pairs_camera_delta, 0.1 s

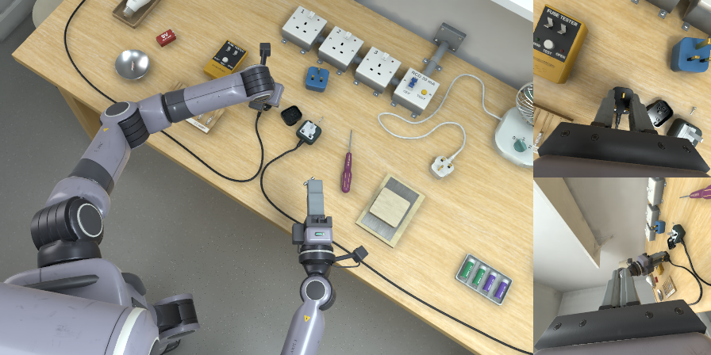R 96 19 1105, 0 -94 34, -5 34 94, 5. L -6 -200 1368, 7 -1 100, 95 31 -6, 28. Camera 1248, 4 -34 -94

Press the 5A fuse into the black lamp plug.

R: position x=+0 y=+0 z=+0 grip=-5 | L: position x=+0 y=+1 z=+2 rotation rx=-0.1 ry=-0.2 rz=+0.1 grip=-27
